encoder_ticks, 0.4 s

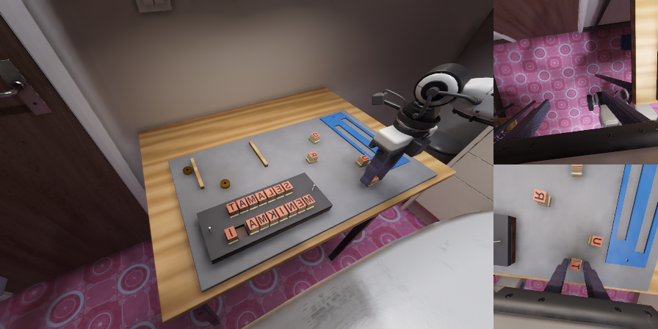R joints 95 101 -97 116 -92 88 16, 307 -492 40, 0 0 -100, -2 -100 0, 38. L joints 66 71 -46 123 96 -112 51, 350 330 140, 0 0 -100, 1 -100 0, 128. Torso joints 291. Base. Head -25 47. Camera 142 -34 460, 62 -29 -73, -42 -91 0
3123,3195,944,3365,999,3048,2233,38,2802,2861,1529,3452,3142,771,2623,128,291,0,0,2048,1762,2583

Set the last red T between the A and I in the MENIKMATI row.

3123,3195,944,3365,999,3048,2233,0,2802,2861,1529,3452,3142,771,2623,128,291,0,0,2048,1764,2583
